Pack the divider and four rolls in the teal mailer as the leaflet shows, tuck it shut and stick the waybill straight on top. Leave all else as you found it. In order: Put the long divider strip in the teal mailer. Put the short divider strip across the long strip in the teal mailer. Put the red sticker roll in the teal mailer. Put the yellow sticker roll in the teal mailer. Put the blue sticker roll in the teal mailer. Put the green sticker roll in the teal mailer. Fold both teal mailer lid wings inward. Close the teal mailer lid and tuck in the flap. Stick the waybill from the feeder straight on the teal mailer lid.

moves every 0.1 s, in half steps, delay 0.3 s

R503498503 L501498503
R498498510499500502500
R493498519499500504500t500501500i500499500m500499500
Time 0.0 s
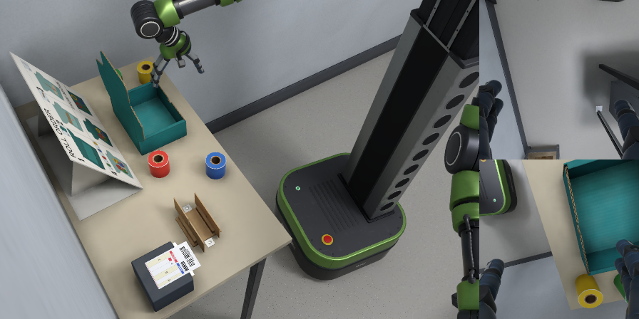C555 R471752501500600500408500461126t500425646i512574647m488574647e532666521 L631746306500600500592500539126t500575645i512426647m488426647e632679383

R484498535498500506500t500509500i500491500m500491500
R474498550497500507500t500512500i500488500m500488500
R470498555496500509500t500511500i500489500m500489500
R472498551496500509500t500510499i500490499m500490499
R481498538t500511500i500489500m500489500
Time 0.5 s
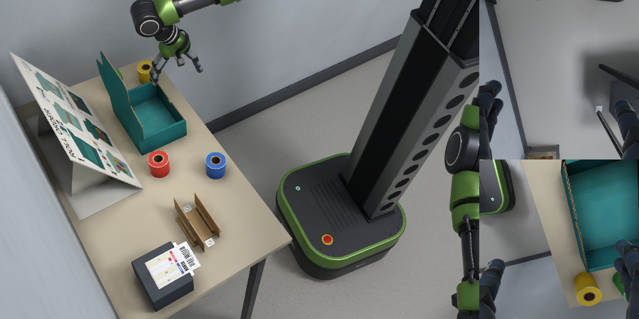C555 R469752503499600500408499461126t500428646i512571647m488571647e532667522 L631746306500600500592500539126t500575645i512426647m488426647e632679383

Rt500511500i500489500m500489500
R498498510499500502500t500512500i500488500m500488500
Rt500511500i500489500m500489500
Rt500511500i500489500m500489500
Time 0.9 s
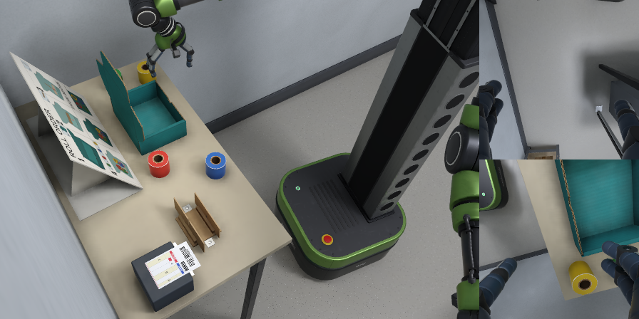C555 R465752511494600498408494461096t500443646i512556647m488556647e531667526 L631746306500600500592500539126t500575645i512426647m488426647e632679383

Rt500511500i500489500m500489500
Rt500509499i500493499m500493499
Rt500503500i500497500m500497500
R503498503t500507499i500494499m500494499
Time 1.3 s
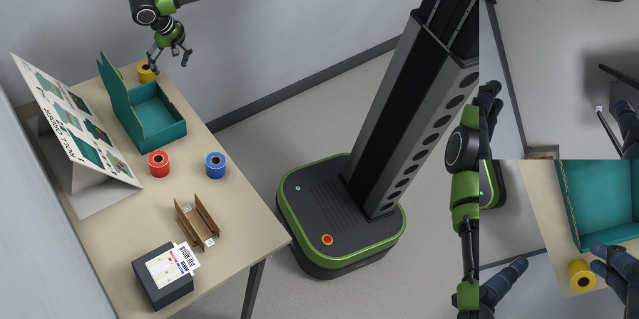C555 R464752512494600498408493461069t500456646i512543647m488543647e531667527 L631746306500600500592500539126t500575645i512426647m488426647e632679383

R504496506t500501500i500499500m500499500
R506496507t500509498i500493499m500493499
Rt500498500i500501500m500501500
hold
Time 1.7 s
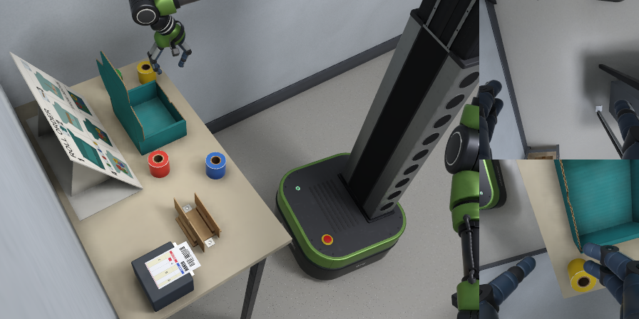C555 R464752512494600498408493461054t500464645i512535646m488535646e531667527 L631746306500600500592500539126t500575645i512426647m488426647e632679383

R503498503t500495501i500503501m500503501
hold
hold
hold
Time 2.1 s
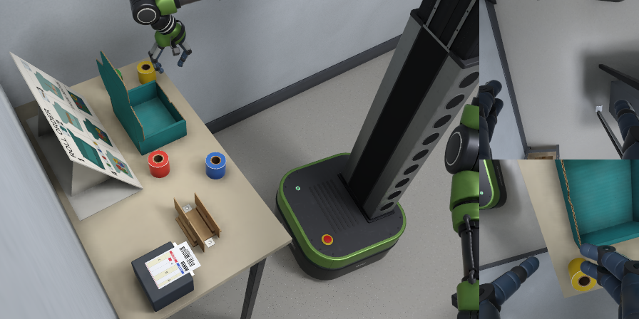C555 R464752512494600498408493461049t500467645i512533646m488533646e532669527 L631746306500600500592500539126t500575645i512426647m488426647e632679383

B502495501
B506487504
B511478507
B515469509
B518461511
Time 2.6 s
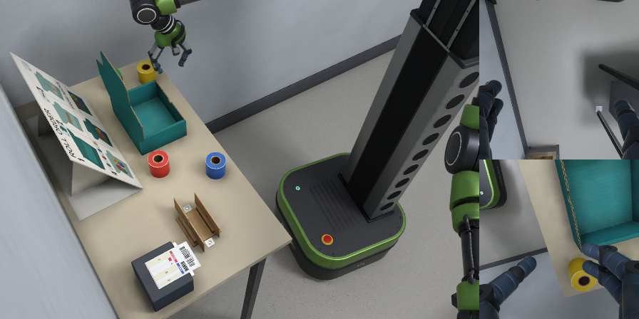C555 R464752512494600498408493461053t500464645i512535647m488535647e531668527 L631746306500600500592500539126t500575645i512426647m488426647e632679384

B522454513
B525448514
B527444516
B528441517
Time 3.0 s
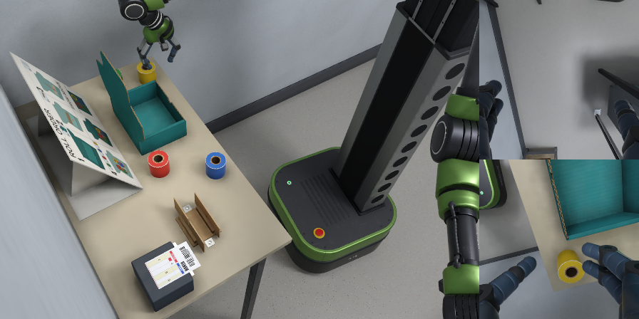C555 R453752517494600498409493458053t500464645i512535647m488535647e520668534 L625746315500600500591500542126t500575645i512426647m488426647e624679393

B529439517
B529439517
B528440517
B527443516
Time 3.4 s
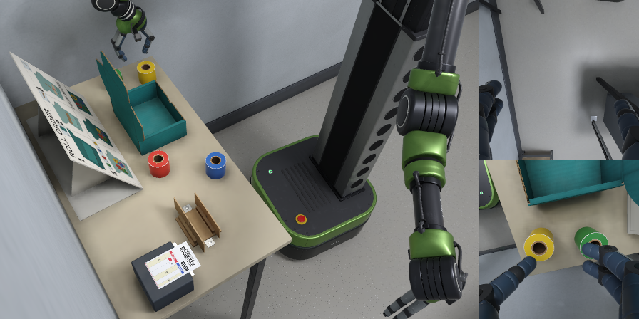C555 R432752526494600497411493454053t500464645i512535647m488535647e498668545 L614746332500600500589500546126t500575645i512426647m488426647e609679409

B526447515
B523452514
B520458512
L504500500 B516466510
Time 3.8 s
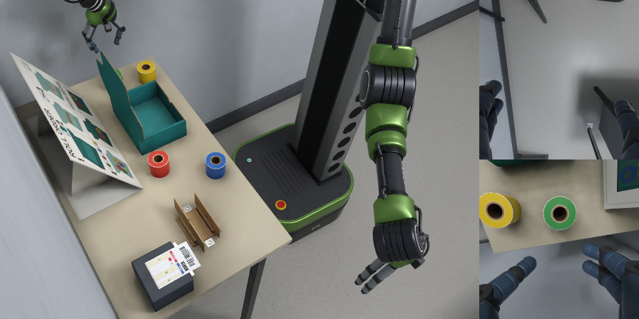C555 R409752534494600497414493449053t500464645i512535647m488535647e475668557 L600746350500600500586500551126t500575645i512426647m488426647e592679427

B512474508
B508483505
B504492502
hold
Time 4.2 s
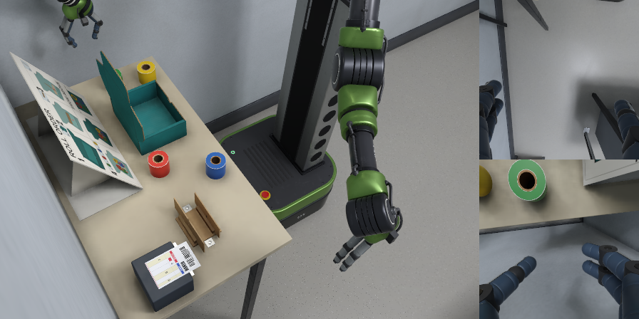C555 R394752539494600497416494447053t500464645i512535647m488535647e457669564 L591746361500600500584500554126t500575645i512426647m488426647e579679438

hold
hold
hold
hold
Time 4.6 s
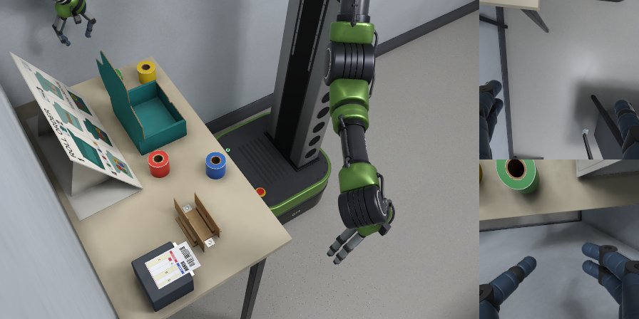C555 R388752540494600497416493446053t500464645i512535647m488535647e453669566 L588746366500600500584500555126t500575645i512426647m488426647e576679441

hold
hold
hold
hold
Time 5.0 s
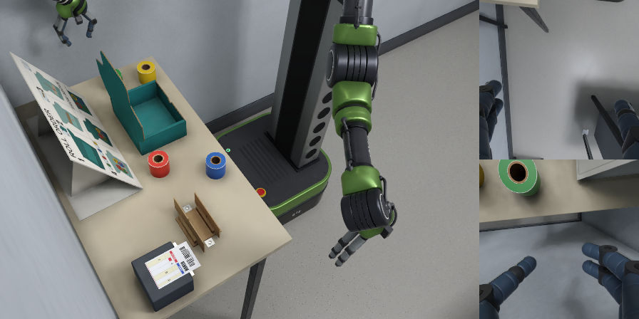C555 R389752539494600497416493445053t500464645i512535647m488535647e453668566 L588746365500600500584500555126t500575645i512426647m488426647e576679441

hold
hold
hold
hold
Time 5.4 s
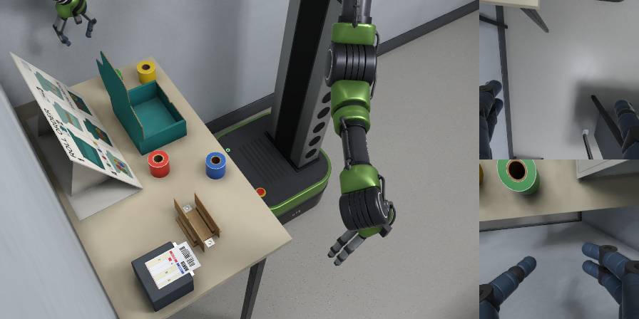C555 R389752540494600497416493446053t500464645i512535647m488535647e453669566 L588746365500600500584500555126t500575645i512426647m488426647e576679441

R507506497496488502500 L492500493492496498500
R516512489491472507500 L482504480481490496500t500496500i500504500m500504500
R533520473487448511500 L464508460464480494500t500488500i500512500m500512500
R551524461480430514500 L448508443449470492500t500488500i500512500m500512500
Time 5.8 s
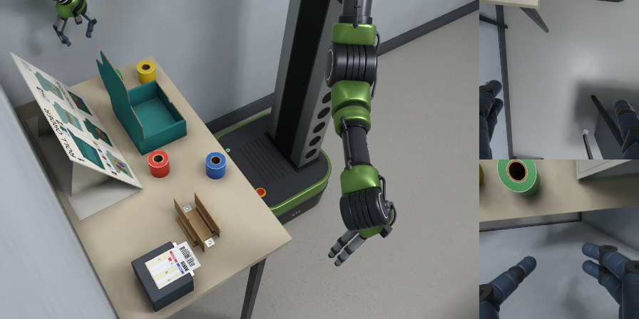C555 R389752540494600497416493446053t500464645i512535647m488535647e453668566 L588746365500600500584500555126t500575645i512426647m488426647e576679441

R577524450478412513500 L434506435436460494500t500489500i500511500m500511500
R601518444475402511500 L429502432432456497500t500489500i500511500m500511500
R621512442474396508500 L427496440432454501500t500489500i500511500m500511500
R633506442474398505500 L427492447434452505500t500489500i500511500m500511500
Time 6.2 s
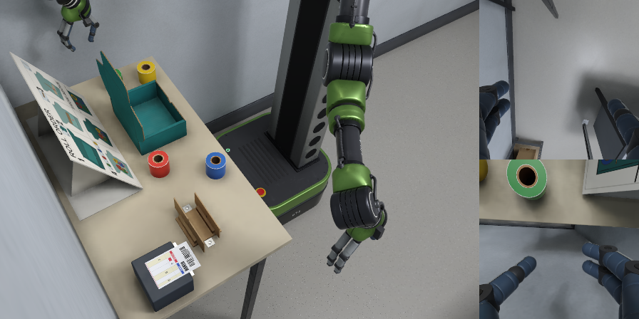C555 R391754536492599491427488432053t500464645i512535647m488535647e461676567 L585747360503599489580505560116t500567646i512434647m488434647e574680442

R633504445474402505500 L426486456436450510500t500489500i500511500m500511500
R625502451474410505500 L424484464435448515500t500489500i500511500m500511500
R603502461476426504500 L423482473437446520500t500489500i500511500m500511500
R578502472482444503500 L424480482438444526500t500489500i500512500m500512500
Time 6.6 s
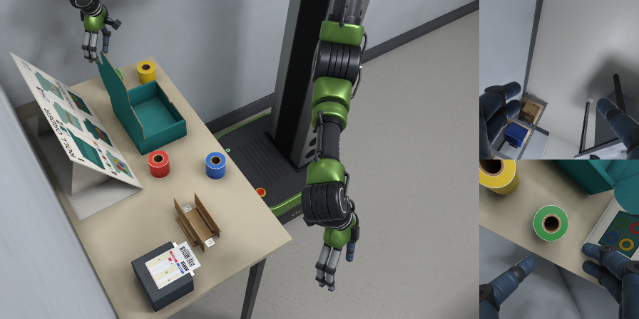C555 R407757527496596473472473408053t500464645i512535647m488535647e480690571 L574748348512589456564527572089t500554646i512447647m488447647e569682446

R547502484489466503500 L424482494442442530500t500488500i500512500m500512500
R523500493495482501500 L424484506446440535500t500488500i500512500m500512500
L425486516449438539500t500487500i500513500m500513500
L429490525454438542500t500487500i500513500m500513500
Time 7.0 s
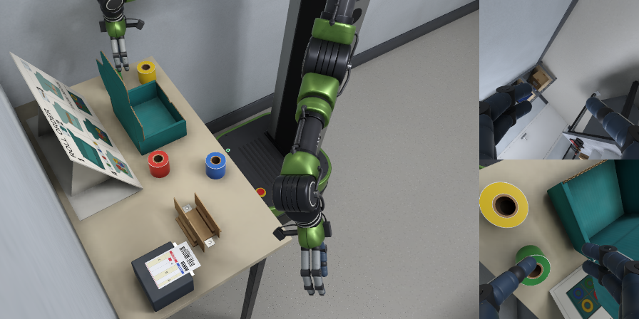C555 R428758518511592461521460411053t500464645i512535647m488535647e494696577 L560745341524567430536561571060t500539646i512462647m488462647e564684450

R503500502 L431498533457440544500t500496499i500503499m500503499
L433502541462440547500t500486495i500511497m500511497
L431508549467440550500t500496499i500503499m500503499
L427514556470440554500t500486495i500511497m500511497
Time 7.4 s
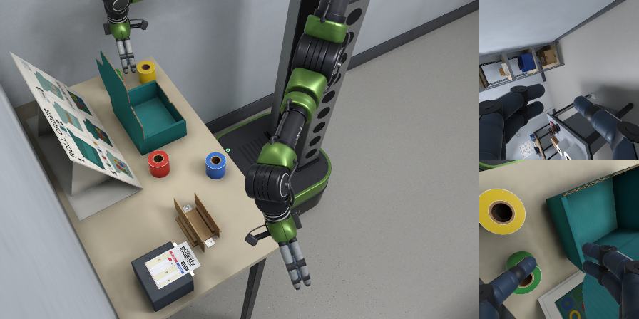C555 R430758516513591460528458414053t500464645i512535647m488535647e496697577 L548743342538552423499583556030t500524646i512477647m488477647e559686455

L423520566475438557500t500502502i500500501m500500501
L420524571477438561500t500496499i500504499m500504499
L417528576483438562500t500489496i500510497m500510497
L415534580488442563500t500504502i500498501m500498501
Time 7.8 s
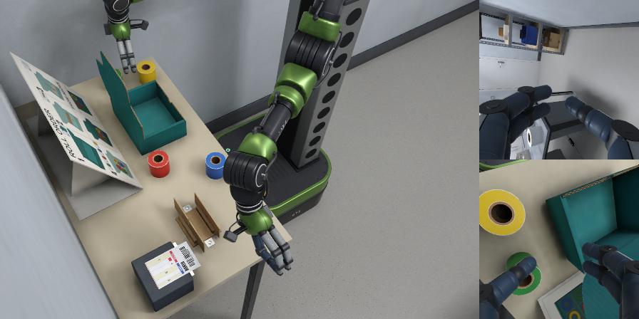C555 R431758516513591460528458414053t500464645i512535647m488535647e497697578 L537744349550549428461586532013t500514643i512484645m488484645e556688459

L415534580493444561500
L415534580497448559500i500493503m500493503
L415532580500450558500
L413532578504454556500
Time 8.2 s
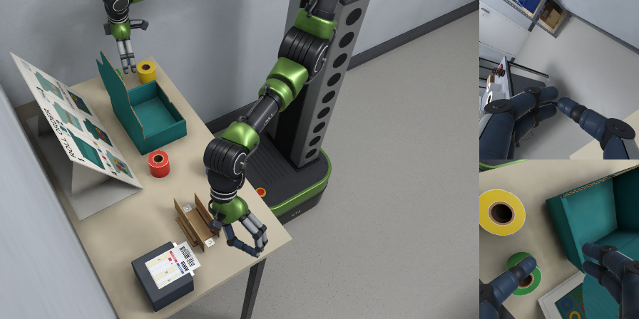C555 R431758517513591460528458414053t500464645i512535647m488535647e496697578 L524748360554559441428570504000t500507641i512491644m488491644e554689464

L411530577506456555500
L412528576509458555500
L414524577512460554500
L418520574514462550500
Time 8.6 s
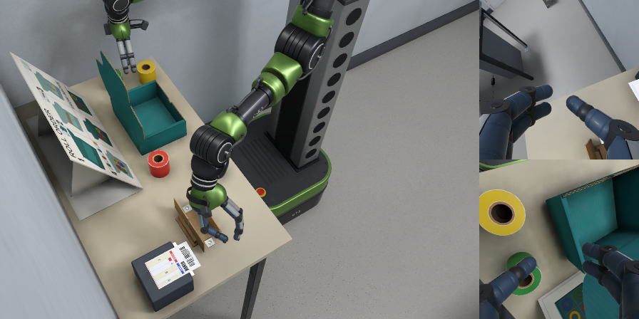C555 R431758517513591460528458414053t500464645i512535647m488535647e496697578 L510755373548575455412543480016t500517645i512484647m488484647e552691469

L419516573515464549500
L420514571515468544500
L433510560514474539500
L449506546510480530500
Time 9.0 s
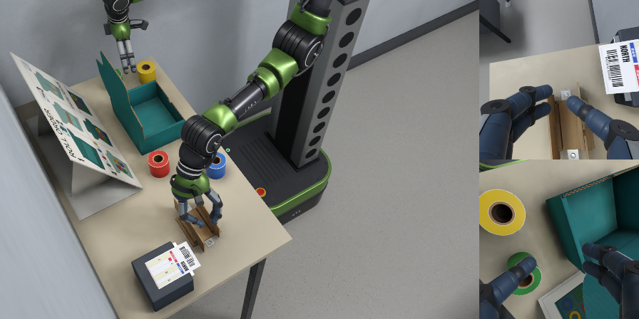C555 R431758517513591460528458414053t500464645i512535647m488535647e496697578 L496759385532589469410519461016t500517645i512484647m488484647e551692473

L472502527508488519500
hold
hold
hold
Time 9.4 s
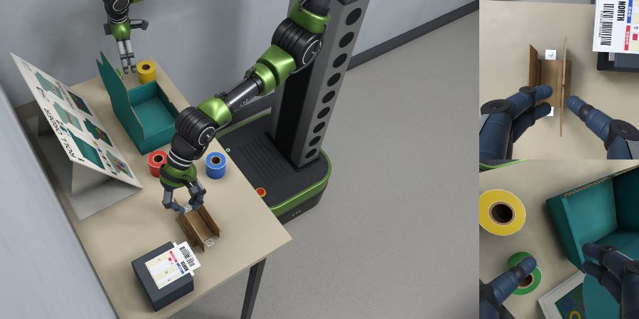C555 R431758517513591460528458414053t500464645i512535647m488535647e496697578 L484762395516597480415503448016t500517645i512484647m488484647e551693476

hold
hold
hold
R500498500
L502496504
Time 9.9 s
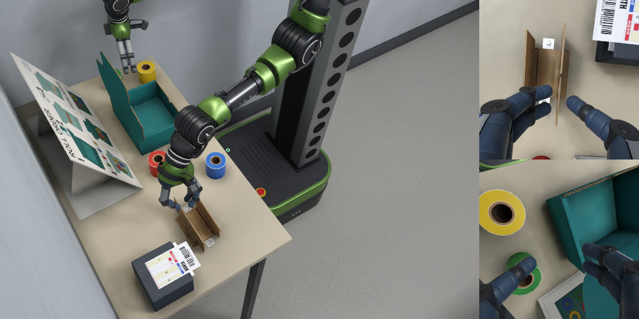C555 R431758517513591460528458414053t500464645i512535647m488535647e496697578 L482762396512598482416500446016t500517645i512484647m488484647e551693476

R500500500
hold
hold
R502498501
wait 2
L501510503
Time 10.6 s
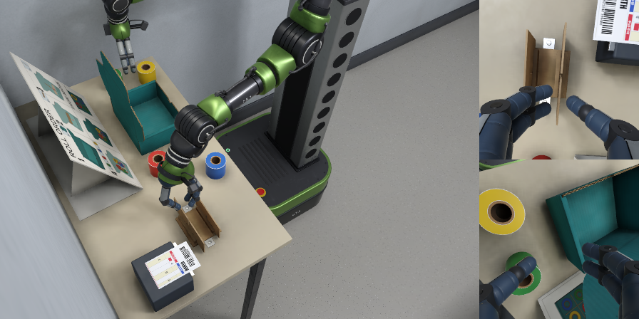C555 R431758516513591460528458414053t500464645i512535647m488535647e496697577 L482761397512598482416500446016t500517645i512484647m488484647e552693476

L499524502
L496542502498500499500
L495552501
L496556502
L498554503t500496500i500504500m500504500
L501544503t500495500i500505500m500505500
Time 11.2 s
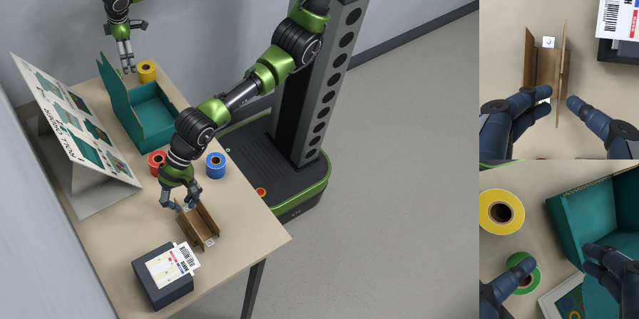C555 R431758516513591460528458414053t500464645i512535647m488535647e496697577 L482765397512598482416500446016t500517645i512484647m488484647e551693476

L501530503t500495500i500505500m500505500
L503518502t500495500i500505500m500505500
Lt500495500i500505500m500505500
Lt500495500i500505500m500505500
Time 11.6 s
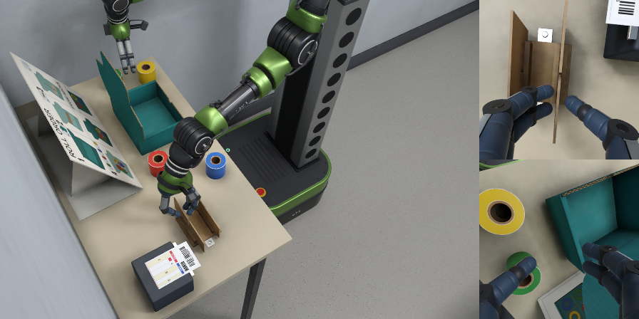C555 R431758516513591460528458414053t500464645i512535647m488535647e496697577 L481774397513597481416501446011t500515646i512486647m488486647e548691474

Lt500495500i500505500m500505500
Lt500495497i500504498m500504498
Lt500489494i500508496m500508496
L502498501t500485491i500512493m500512493
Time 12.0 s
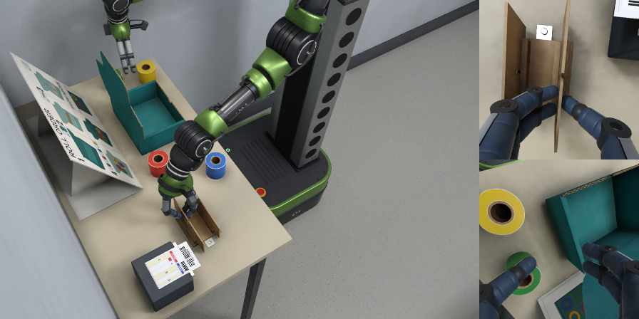C555 R431758516513591460528458414053t500464645i512535647m488535647e496697577 L481776397513597481416500446002t500510646i512491647m488491647e548691473

L502492501m500511494
L501484503m500512495
L501474503t500486493i500512495
L500462504
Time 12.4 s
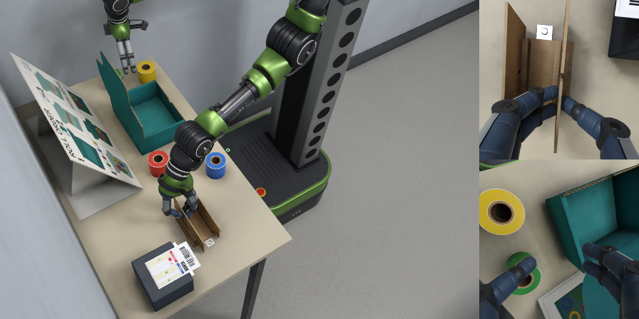C555 R431758516513591460528458414053t500464645i512535647m488535647e496697577 L481776397513597481416500446000t500508645i512492647m488493647e548691473

L501454517498508499500
L500448535499518497500
L499454567500534493500
L500460598501548491500
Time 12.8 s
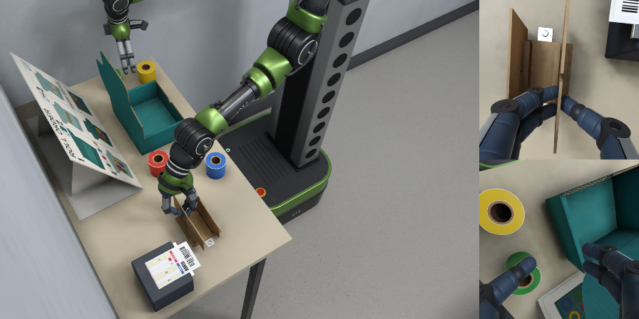C555 R431758516513591460528458414053t500464645i512535647m488535647e496697577 L481773397513597481416500446000t500507644i512492646m488493646e549692474

L498464627502562489500
L498466643504570489500
L495466649507574488500
L496464647509576489500
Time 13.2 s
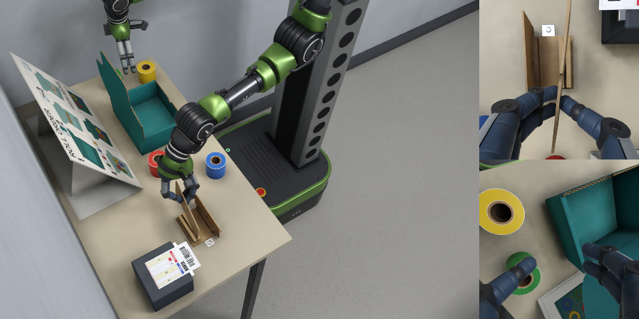C555 R431758516513591460528458414053t500464645i512535647m488535647e496697577 L480766405512597479409503459000t500507644i512493646m488493646e554695481

L495462649512580488500
L495462651513588487500
L495462651512600484500
L493462647510610483500
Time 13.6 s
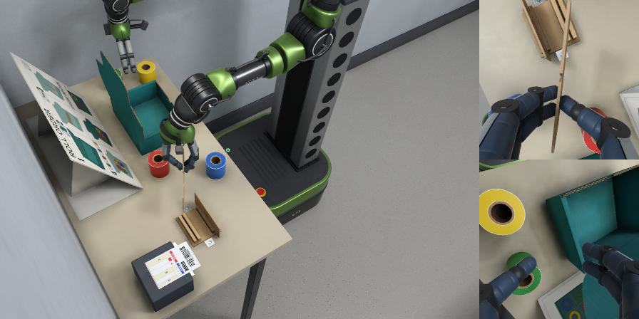C555 R431758516513591460528458414053t500464645i512535647m488535647e496697577 L480760428510597477400509497000t500507644i512493646m488493646e563699491

L489466631506620483500
L480474611502626485500
L466484587497632489500
L453492567495636492500
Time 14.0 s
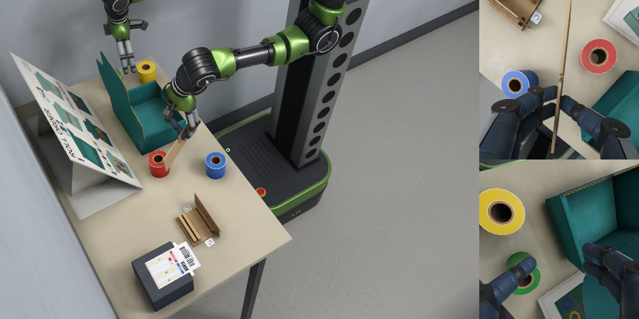C555 R431758516513591460528458414053t500464645i512535647m488535647e496697577 L478754452506597478413516547000t500507644i512493646m488493646e567700496

L442500549495634497500
L435506538496628502500
L431512529498624508500
L429514525500622512500t500487494i500513494m500513494
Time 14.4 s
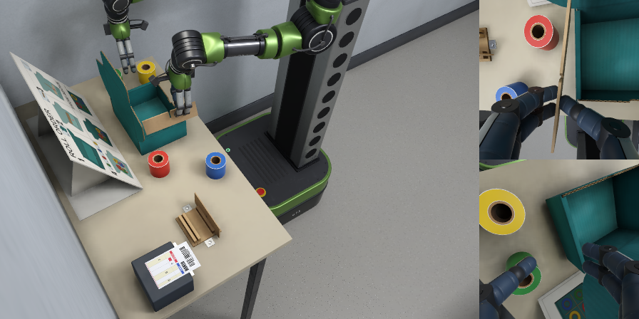C555 R431758516513591460528458414053t500464645i512535647m488535647e496697577 L474751467496597475467522592000t500507644i512493646m488493646e563699496

L436514522503616514500
L443514522506606513500
L456512518505584510500
L470508515505562508500
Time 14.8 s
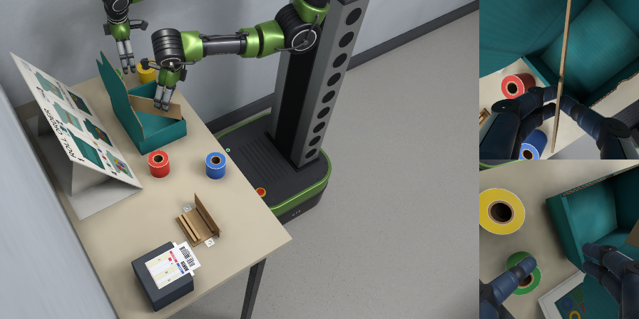C555 R430758516513591460528458414053t500464645i512535647m488535647e496697577 L462753472477596482533525591000t500507644i512493646m488493646e552696493

L485504510504538505500
L494500506
hold
hold
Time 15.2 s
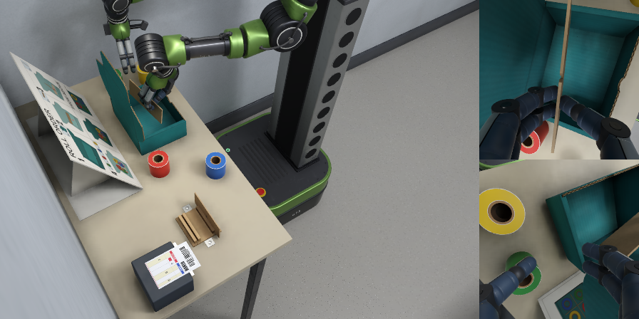C555 R430758516513591460528458414053t500464645i512535647m488535647e496697577 L454755476466594500572526564000t500507644i512493646m488493646e542693491

hold
hold
R503502495500496500500 L500508500500502500500
R505506487502490501500 L502520501
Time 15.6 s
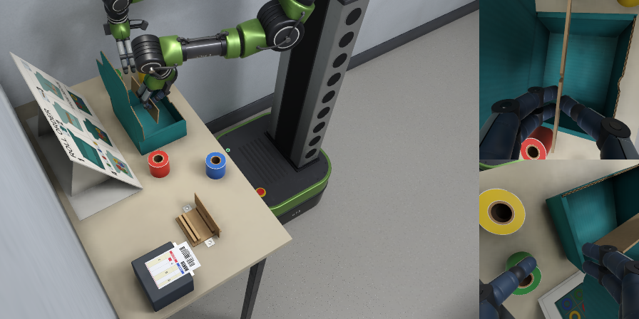C555 R431758516513591460528458414053t500464645i512535647m488535647e496697577 L453755476465594504577526558000t500507644i512493646m488493646e541692490

R507512476503482502500 L502540501501504498500
R509518466505474503500 L502554501502504497500
R510522460507470504500 L503562499502506497500
R511526458507470504500 L503564499502506497500
R512530461505474503500 L504560500
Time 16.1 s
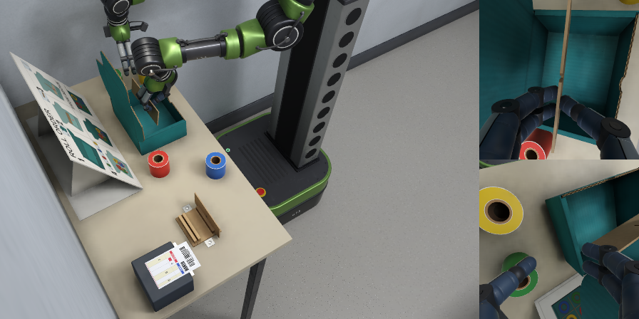C555 R431759515515591461532459415053t500464645i512535647m488535647e496696576 L452758476466594504578526557000t500507644i512493646m488493646e540692490

R512534468505480503500 L503550502501502498500
R512540477 L503542502
R511546481 L503536502
R509546489 L502530501
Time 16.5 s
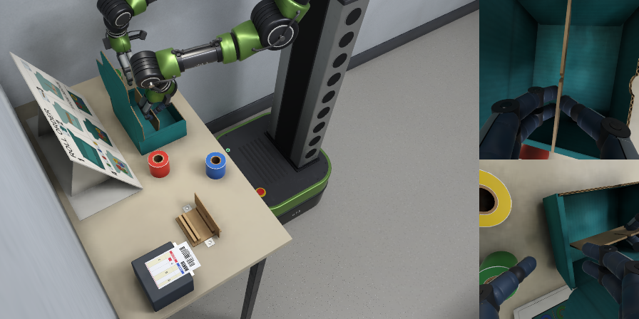C555 R432763508519593467546462420053t500464645i512535647m488535647e493694571 L452769476468594506580524555000t500507644i512493646m488493646e537690489

R507542492 L502522501t500490496i500510496m500510495
R505536496 L502514501t500497499i500503499m500504499
R504532500 Lt500501500i500499500m500499500
R503526502 Lt500502500i500498500m500498500
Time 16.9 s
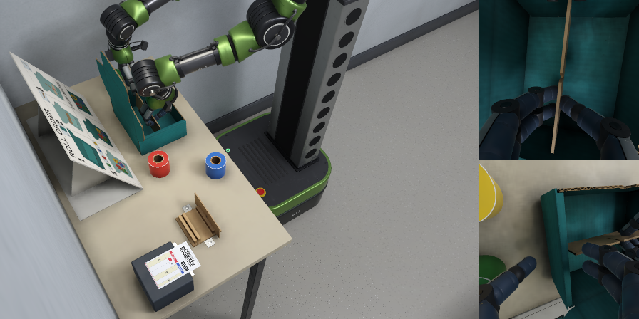C555 R434770505520593470551464422053t500464645i512535647m488535647e492693568 L453775476468595507580523555000t500507644i512493646m488493646e534689488

R502518501 Lt500503500i500497500m500497500
R502510501 Lt500504500i500496500m500496500
Lt500507500i500493500m500493500
hold
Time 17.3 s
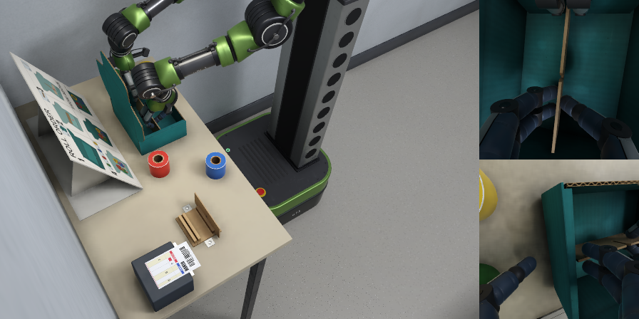C555 R434776504520593470551464422053t500464645i512535647m488535647e491692567 L453777476468595507580523555001t500509645i512491647m488491647e533688488

hold
hold
hold
L502492501
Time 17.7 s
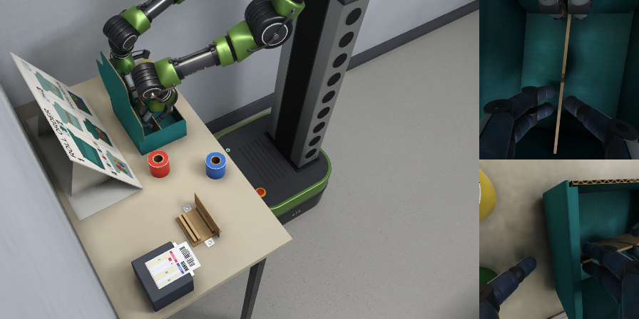C555 R434778504520593470551464422053t500464645i512535647m488535647e490692566 L453777476468595507580523555013t500516645i512485647m488486647e533688488

L502486501
L502472501
L504458500
L505444496500498500500
L507436488498490499500
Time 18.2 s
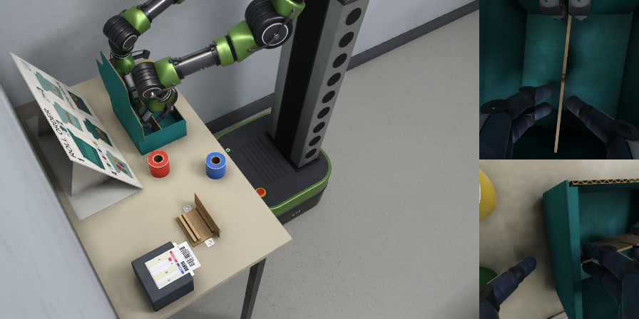C555 R434778504520593470551464422053t500464645i512535647m488535647e490692566 L452777476468595507580523555016t500517645i512483647m488484647e533688488

L515438463496470500500
L529446433491446499500
L542458406488422500500
L553468389486406501500
